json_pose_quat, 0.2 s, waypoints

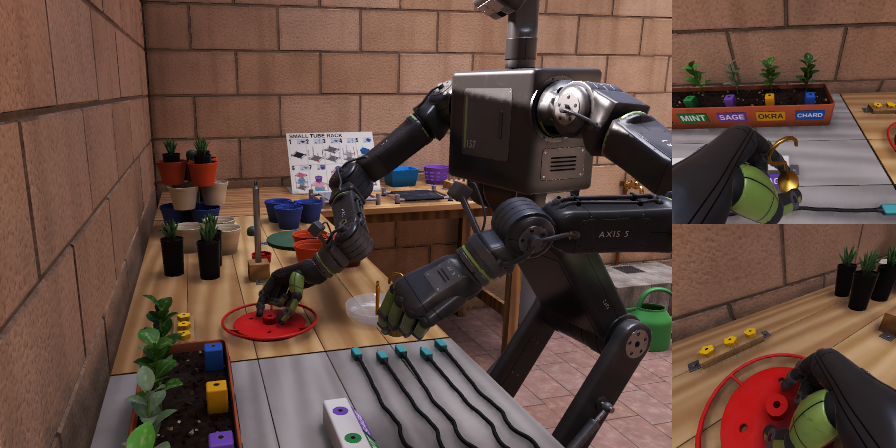R 561 -43 24, 56 31 -77, 49 -87 0, 29, tips 15 16 124, 15 77 126, 6 44 75, -10 40 66, -21 39 60. L 481 342 142, 9 -55 -83, -99 -16 0, 10, tips 17 -29 124, 15 -63 125, 7 -45 63, -10 -43 56, -22 -42 51. Base. Camera 840 1014 469, -36 -90 -23, -93 37 0
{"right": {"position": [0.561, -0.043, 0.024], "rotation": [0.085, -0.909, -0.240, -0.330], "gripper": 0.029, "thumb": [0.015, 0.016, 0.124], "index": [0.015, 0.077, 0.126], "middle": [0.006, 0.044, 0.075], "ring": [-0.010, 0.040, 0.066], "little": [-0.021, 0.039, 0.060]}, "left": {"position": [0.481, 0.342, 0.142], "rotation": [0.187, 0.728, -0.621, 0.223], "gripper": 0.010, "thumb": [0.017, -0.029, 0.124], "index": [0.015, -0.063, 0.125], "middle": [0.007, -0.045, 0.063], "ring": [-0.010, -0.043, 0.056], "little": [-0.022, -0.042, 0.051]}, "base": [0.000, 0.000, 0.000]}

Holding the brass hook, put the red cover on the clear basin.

{"right": {"position": [0.562, -0.044, 0.024], "rotation": [0.087, -0.908, -0.242, -0.332], "gripper": 0.013, "thumb": [0.015, 0.028, 0.125], "index": [0.015, 0.063, 0.126], "little": [-0.021, 0.039, 0.059]}, "left": {"position": [0.480, 0.342, 0.143], "rotation": [0.187, 0.724, -0.626, 0.221], "gripper": 0.000, "thumb": [0.018, -0.048, 0.118], "index": [0.018, -0.044, 0.118], "middle": [0.006, -0.045, 0.063], "ring": [-0.011, -0.043, 0.056], "little": [-0.021, -0.041, 0.051]}}
